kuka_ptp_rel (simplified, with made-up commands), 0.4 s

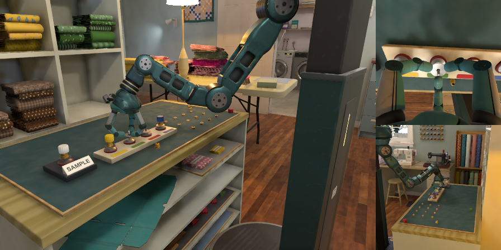R joints -50 27 96 14 -86 161, 376 389 831, 0 0 -100, -30 -95 0, 26, tips 0 -22 135, 19 11 135, -19 11 135. Torso joints 604. Base. Camera -338 844 1145, 66 -68 -32, -72 -69 -1

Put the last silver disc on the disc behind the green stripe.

PTP_REL {A1 -0.01, A2 -0.65, A3 -1.20, A4 0.04, A5 1.79, A6 -0.46}
GRIP(33.9)
SET_thumb({thumb_x 0.0, thumb_y -5.3, thumb_z 1.5})
SET_index({index_x 6.1, index_y 3.5, index_z 2.2})
SET_middle({middle_x -6.1, middle_y 3.5, middle_z 2.2})
